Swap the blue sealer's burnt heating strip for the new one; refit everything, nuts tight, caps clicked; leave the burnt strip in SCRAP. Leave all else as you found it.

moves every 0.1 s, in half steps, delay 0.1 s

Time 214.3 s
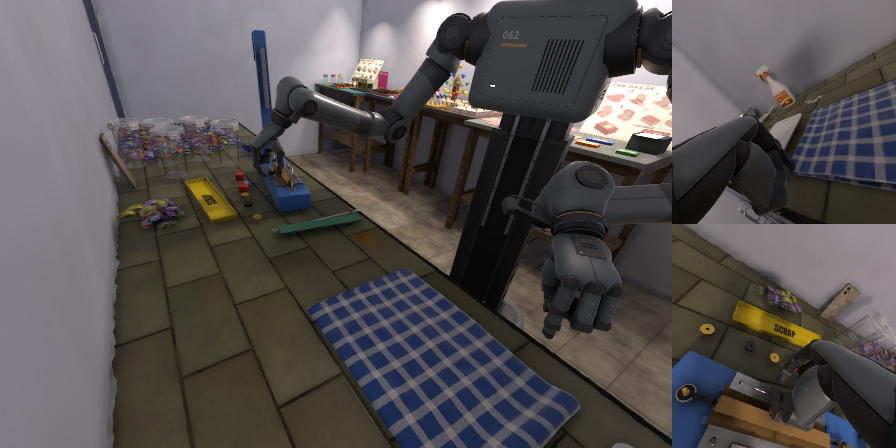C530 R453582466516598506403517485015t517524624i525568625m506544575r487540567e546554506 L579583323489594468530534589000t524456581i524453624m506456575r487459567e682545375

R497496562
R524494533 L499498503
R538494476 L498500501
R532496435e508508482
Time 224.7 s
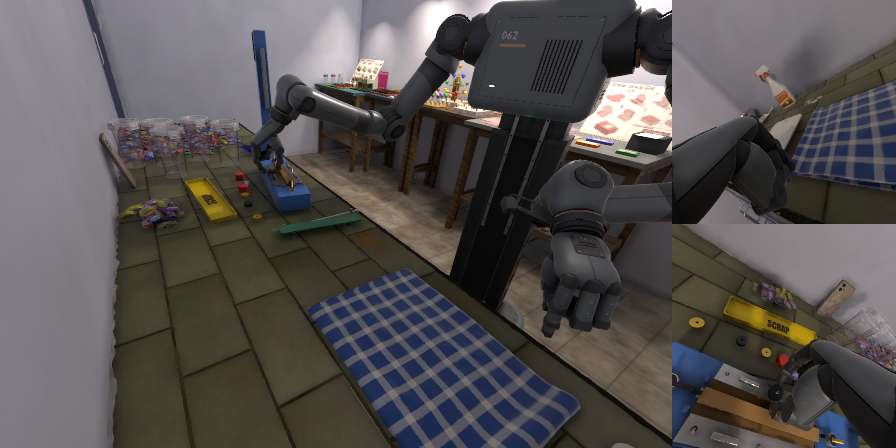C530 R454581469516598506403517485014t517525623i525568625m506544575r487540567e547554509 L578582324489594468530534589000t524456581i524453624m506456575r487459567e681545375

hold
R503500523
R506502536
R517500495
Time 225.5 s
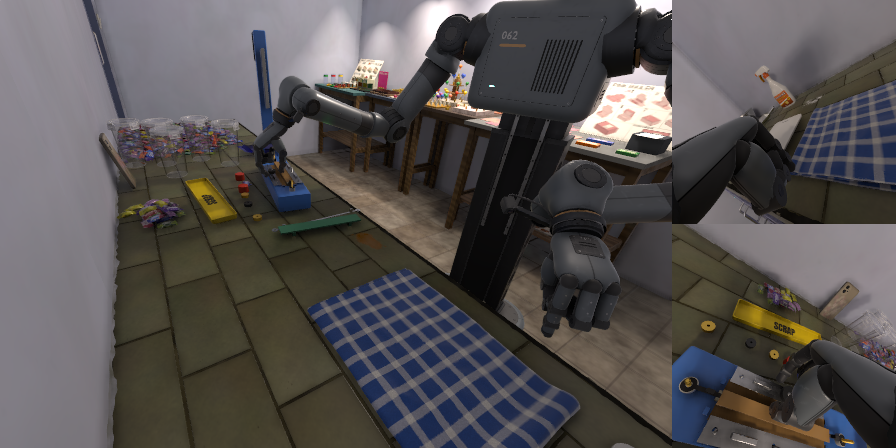C530 R455582464516598506403517485015t517525623i525568625m506544575r487540567e547554506 L578583323489594468530534589000t524456581i524453624m506456575r487459567e681545375

R468502566
R495498564
R522494532 L499500503
R538496476
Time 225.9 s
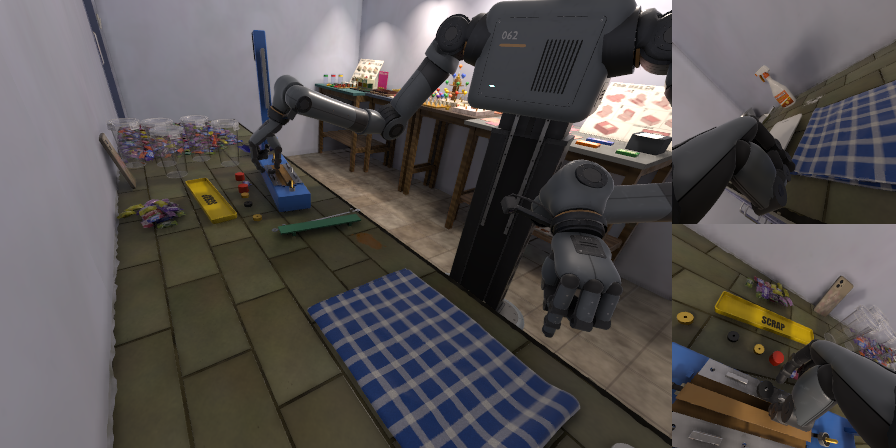C530 R453581475516598506403517485015t517525624i525568625m506544575r487540567e548554511 L578582324489594468530534589000t524456581i524453624m506456575r487459567e681545375

R532498435
R505502436 L501500497
R478508466
R462504524
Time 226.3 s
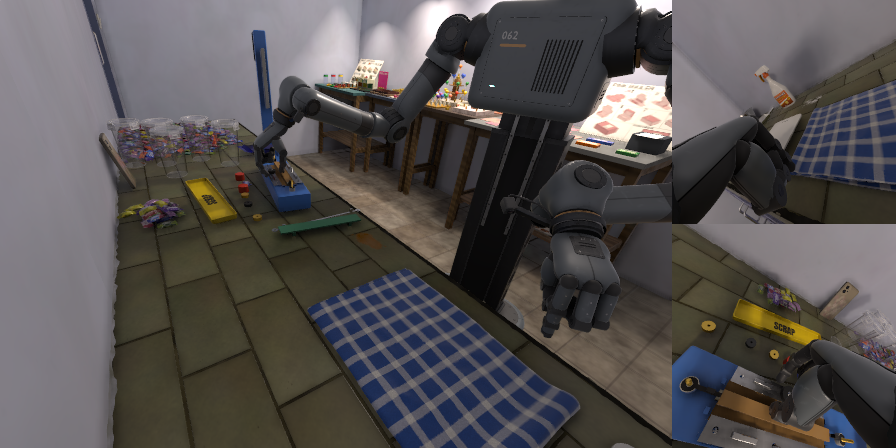C530 R455582464516598506403517485015t517525623i525568625m506544575r487540567e547554506 L578582323489594468530534589000t524456581i524453624m506456575r487459567e681545375

R468502566
R495496562
R520494533t498506499 L499500503
R536496477t500502500
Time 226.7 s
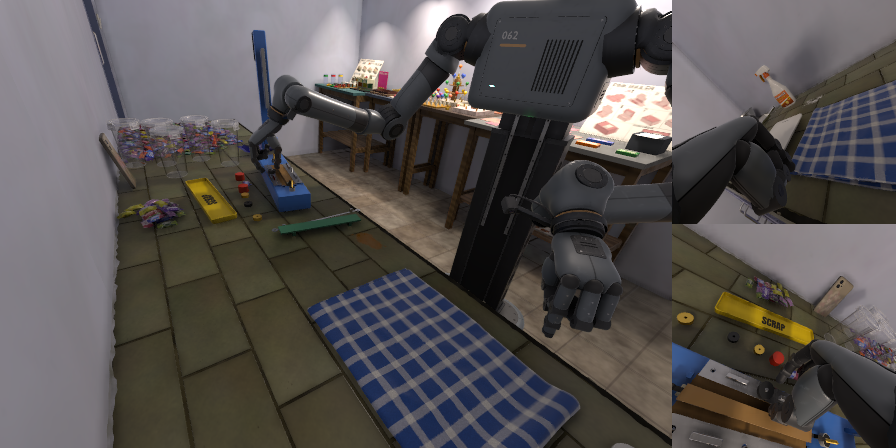C530 R453581474516598506403517485015t517525623i525568625m506544575r487540567e548554511 L578582324489594468530534589000t524456581i524453624m506456575r487459567e681545375

R532498435
R507502437 L503500497
R481506469
R465504527
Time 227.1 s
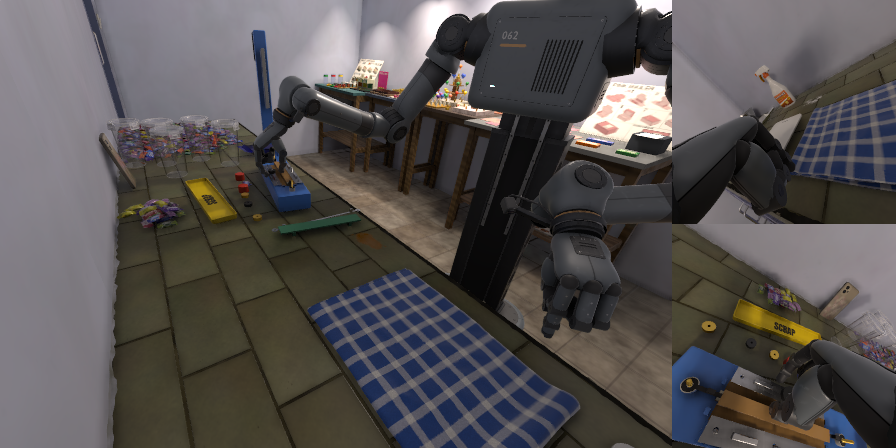C530 R456582464516598506403517485014t517525624i525568625m506544575r487540567e548555507 L578582323489594468530534589000t524456581i524453624m506456575r487459567e681545375

R469502562e488488530
R494498539
R515494500 L497500503
R519496484
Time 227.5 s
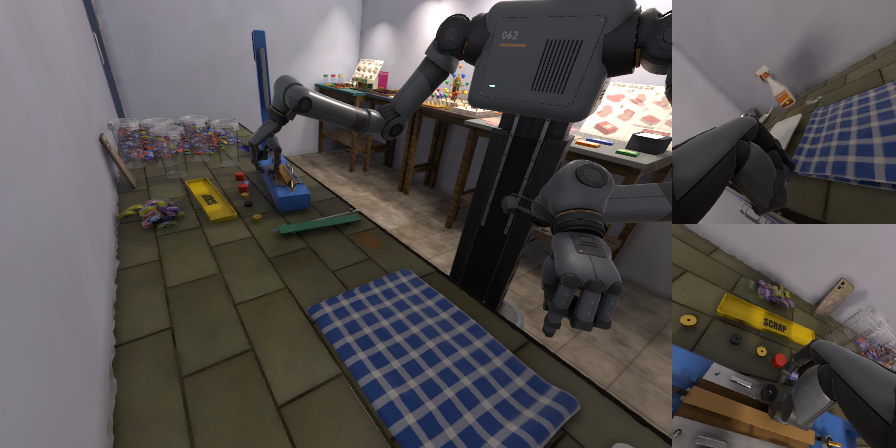C530 R453581471516598506403517485015t517525624i525568625m506544575r487540567e546554510 L578582324489594468531534589000t524456581i524453624m506456575r487459567e681545376

hold
R502500495 L504500499
hold
hold
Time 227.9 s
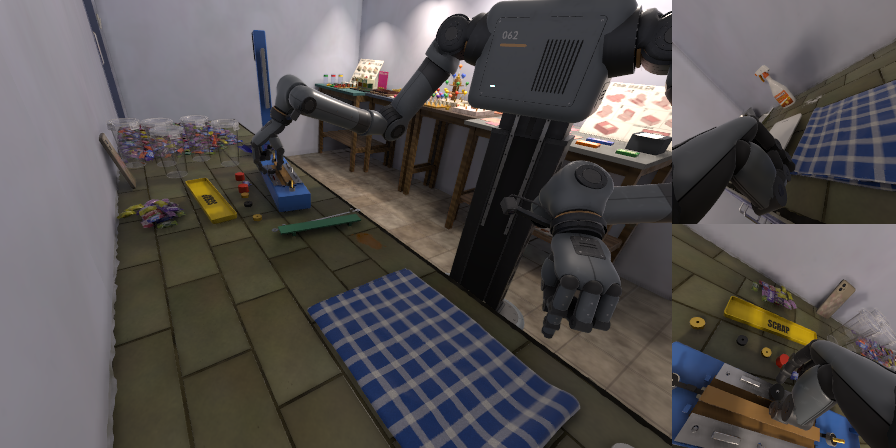C530 R454581469516598506403517485014t517525624i525568625m506544575r487540567e547554509 L578582324489594468530534589000t524456581i524453624m506456575r487459567e681545376

hold
hold
R502498499500486506500t500498500i500502500
R502498499503472514500
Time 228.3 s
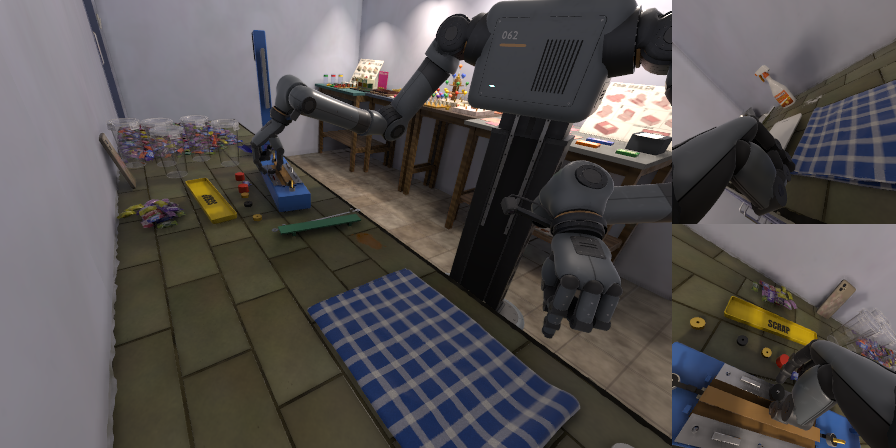C530 R454581469516599506403517484014t517525624i525568625m506544575r487540567e547554509 L578583324489594468530534589000t524456581i524453624m506456575r487459567e681545376

R504496499504458520500
R504496499503448525500
R504496500503442529500
R506496500503440529500
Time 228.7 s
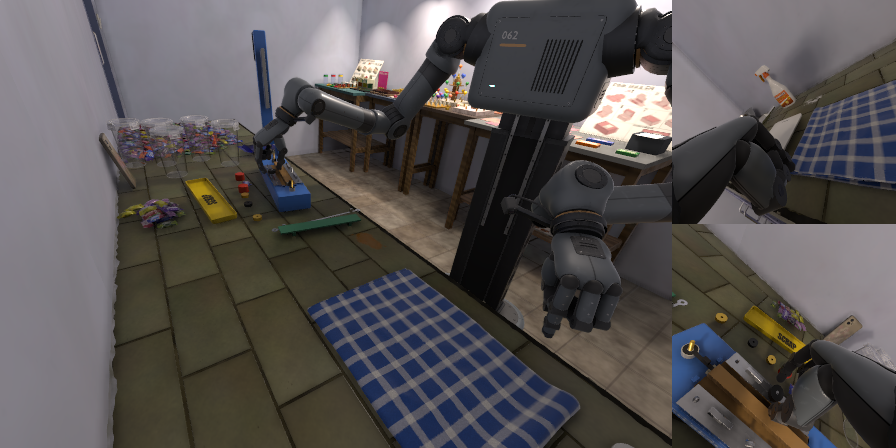C530 R454580469497599512412503453017t517523624i526569625m506544575r487540567e551555516 L578582324489594468530534589000t524456581i524453624m506456575r487459567e681545376

R506496500503442529500
R504498500502444527500
R503500501503452523500
R501502502503462518500
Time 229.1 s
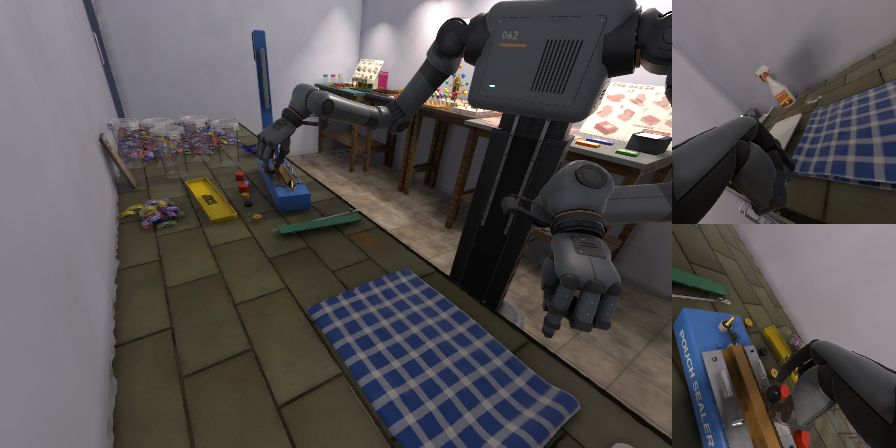C530 R454580468471595507444488418017t517523624i526570625m506544575r487540567e555552531 L578582324489594468530534589000t524456581i524453624m506456575r487459567e681545376

R501510502502478510500
R500514500t500504500i500497500
R500512500t500509500i499491500
R500506500498500501500t500506500i499489500
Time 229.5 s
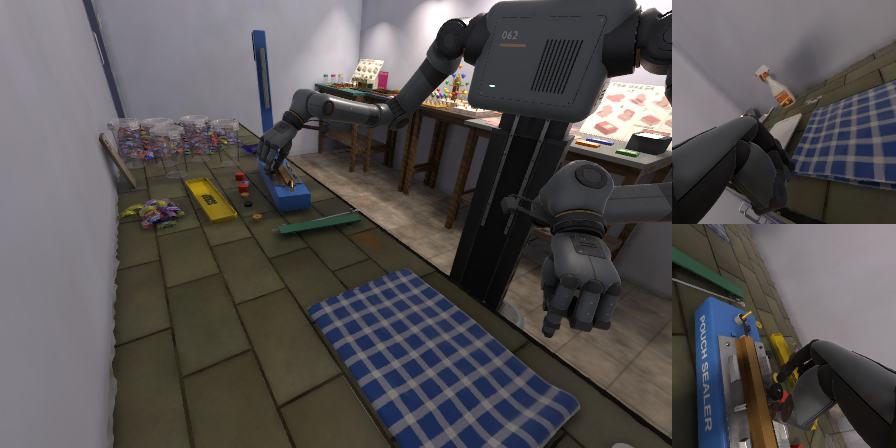C530 R454582469466594504453487413012t517527624i525566625m506544575r487540567e556551533 L578582324489594468530534589000t524456581i524453624m506456575r487459567e681545376

Rt500505500i500494500
Rt500504499i499496499
R500502500t501512496i499488495m500500498r500500498
Rt502519494i498481492m500500497r500500497
Rt502521493i498479491m500500497
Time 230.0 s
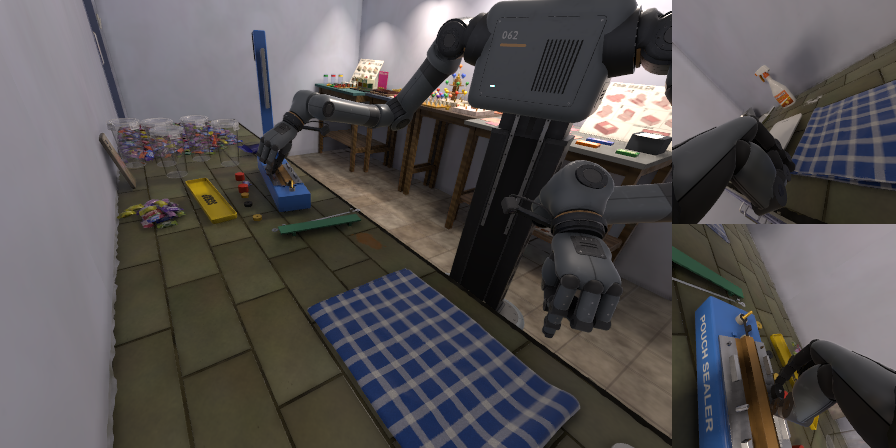C530 R454582468465594504453486413007t516530624i525562625m506544575r487540567e556551533 L578582324489594468530534589000t524456581i524453624m506456575r487459567e682545376

R500500500t503521493m500500497r500500497
R499494503m500500497r500500497 L498500501
R499490503m500500497r500500497
Rm500500497r500500497
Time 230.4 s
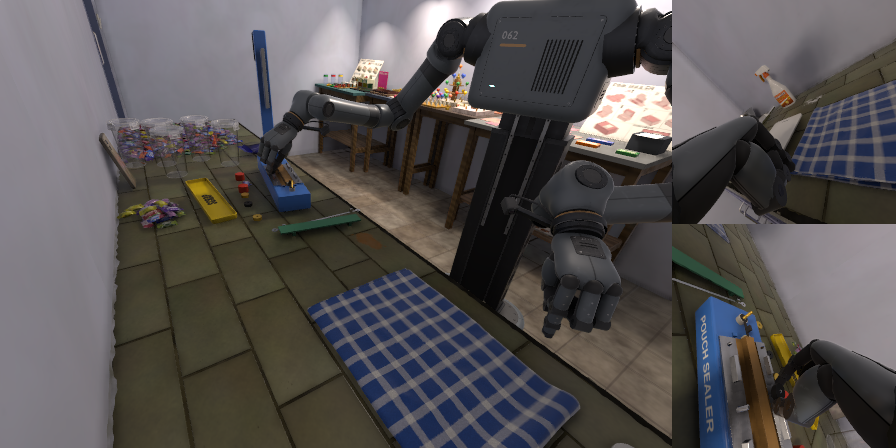C530 R454582468466594504453486413005t515531623i525562625m506544570r487541562e556551533 L578583324489594468530534589000t524456581i524453624m506456575r487459567e681546376

R501490502
Rm500500497r500501497
hold
Rt505520493i498479491m500500497r500501498
hold
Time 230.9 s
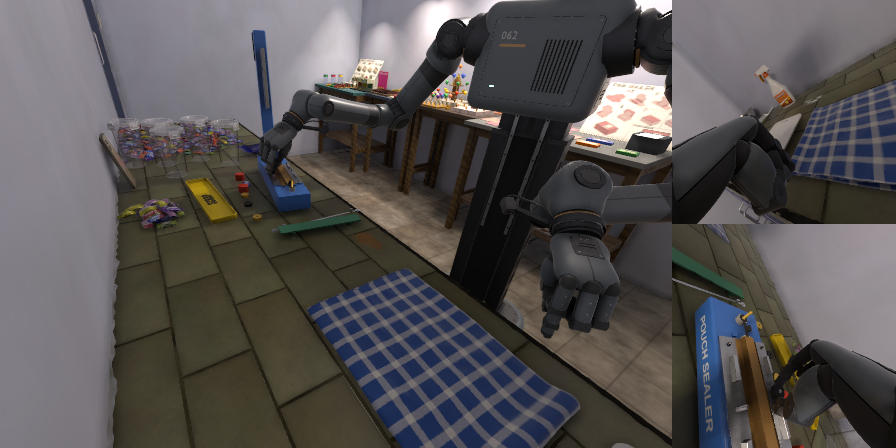C530 R454582468466594504453486413005t516531623i525562625m506544565r487542558e556551533 L578583324489594468530534589000t524456581i524453624m506456575r487459567e681545376

Rm500501498r500501499
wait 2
R501494502
R501498502t504515495i499484494
R501500502t501505499i499494499
Rt500499500i500501500
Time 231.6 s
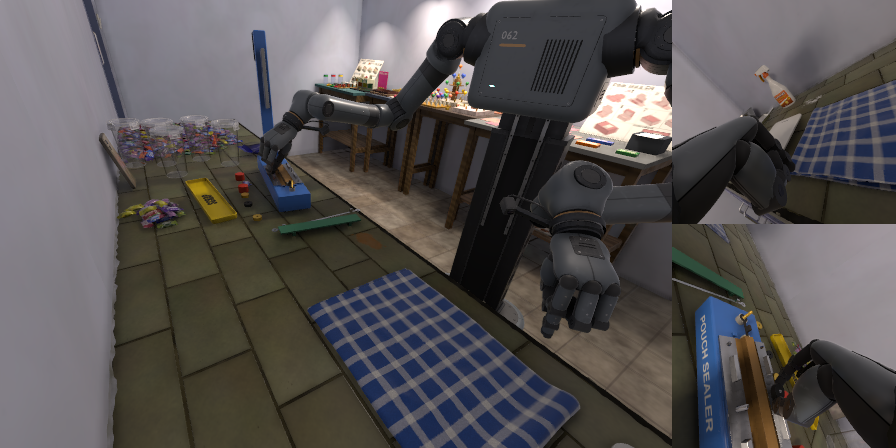C530 R454582468466594504453486413006t516531623i525562625m506545564r486543557e556551533 L578583324489594468530534589000t524456581i524453624m506456575r487459567e681545376

R500500500t500498500i500501500
Rt500498500i500501499
Rt500498500i500501500
R500500500t500496500i500504500 L502498499
Rt500497500
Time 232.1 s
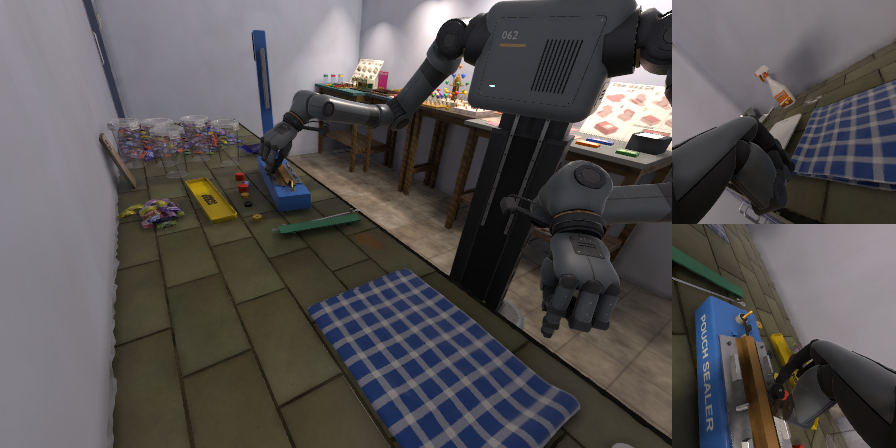C530 R454582469465594504453486413011t516528623i525566625m506545564r486543557e556551533 L578582324489594468531534589000t524456581i524453624m506456575r487459567e681545376

Rm500500502r500499501
R500490500t501499500m500499505r500499505
R500480500499502498500m500498507r500498506
R500482500500514494500m500499507r500498506
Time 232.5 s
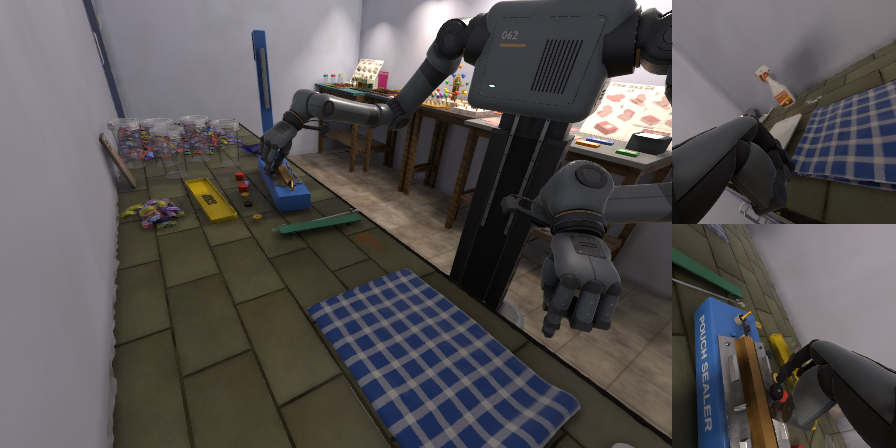C530 R454581469466594504453486413014t516526623i525568625m506544567r487541560e556551534 L578582324489594468531534589000t524456581i524453624m506456575r487459567e681545376

R497490499499528487500m500500506r500499505
R497498499497544477500
R496500500495556472500
R496500500497560471500m500500501r500500501
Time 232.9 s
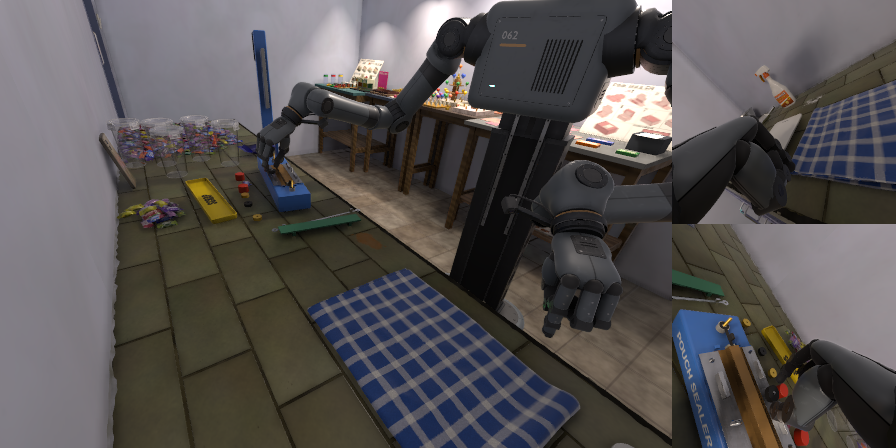C530 R454579469482598509427493432014t516525623i525568625m506544574r487540566e554553526 L578582324489594468530534589000t524456581i524453624m506456575r487459567e681545376

R494500500497562471500
R494500500497562471500
R496500501497558471500
R496500501497546477500
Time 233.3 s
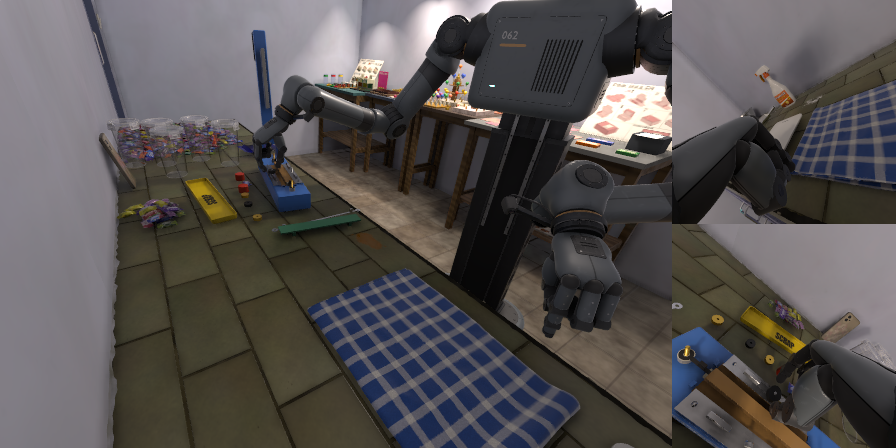C530 R454579469505599510406508466014t516525623i525568625m506543574r487540566e550554516 L578582324489594468530534589000t524456581i524453624m506456575r487459567e681545376

R499502503498532484500 L498500501
R499506503499516492500
R501512502
R500508500
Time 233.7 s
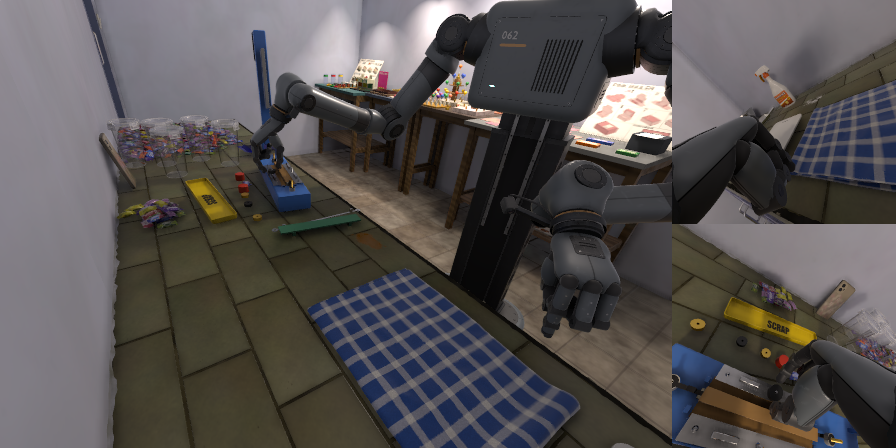C530 R454581469517598506403518485014t516525623i525568625m506543574r487540566e546554510 L578582324489594468530534589000t524456581i524453624m506456575r487459567e681545376

R500504500
R499500498 L502500499
Le502494495
hold
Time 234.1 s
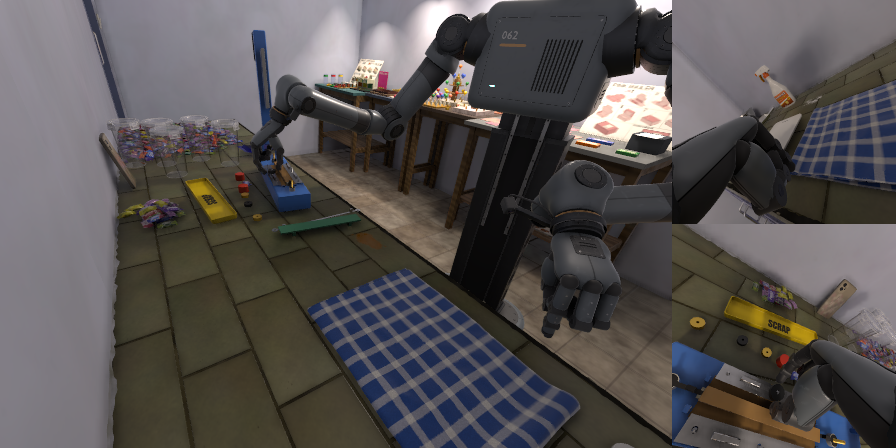C530 R454581469517598506403517485014t516525623i525568625m506543574r487540566e546554510 L578582324489594468530534589000t524456581i524453624m506456575r487459567e681545375

hold
hold
R503500523
R507498534
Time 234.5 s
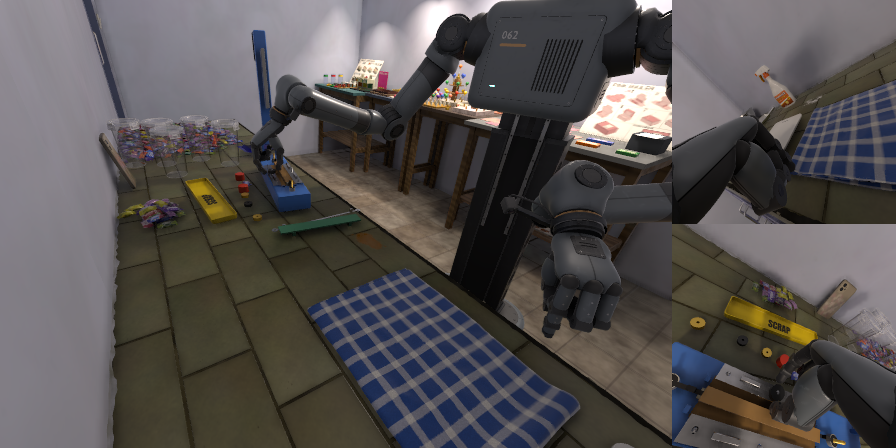C530 R454581471517598506403517485014t516525623i525568625m506543574r487540566e547554510 L578582323489594468530534589000t524456581i524453624m506456575r487459567e682545375

R517498495
R523500445
R503504438502500499500i500498499
R478506468
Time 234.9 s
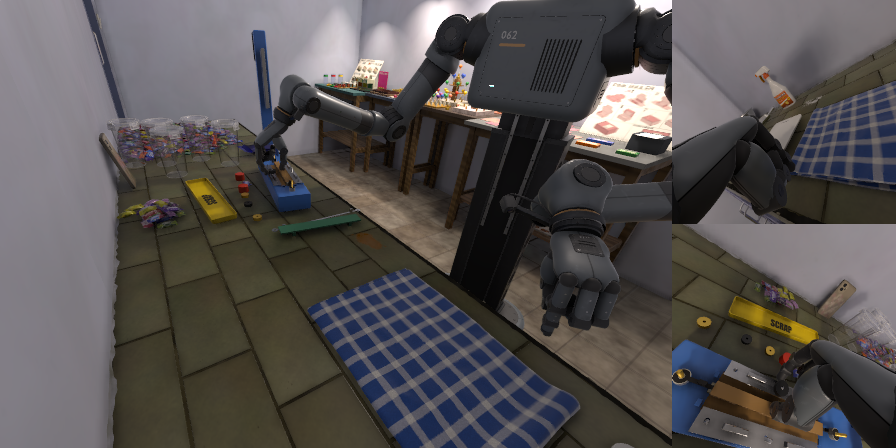C530 R457581466517598506403517485015t516525623i526570625m506543574r487540566e548555510 L578582324489594468531534589000t524456581i524453624m506456575r487459567e681545375

R463502526
R467502567
R495498564
R523494530t500504500 L499500503
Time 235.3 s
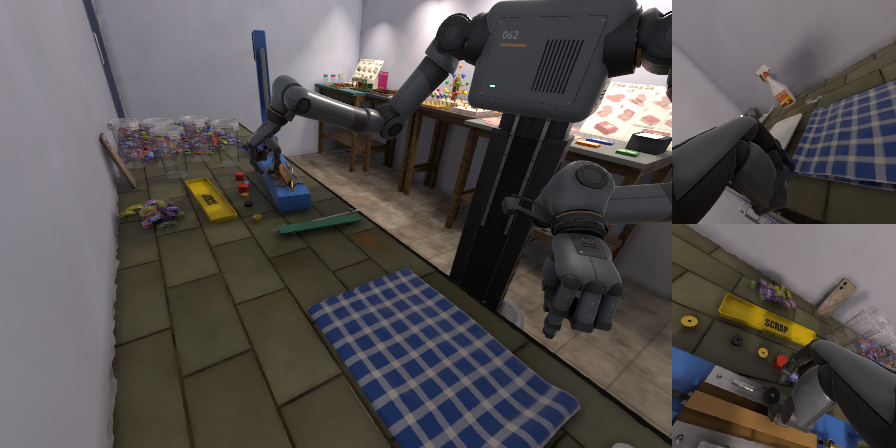C530 R451582473517598507403518485016t517523624i525567624m506543574r487540566e545553509 L578582324489594468530534589000t524456581i524453624m506456575r487459567e682545375

R538496472
R533498433
R505502438500500500500i500499500 L501500497
R476506473
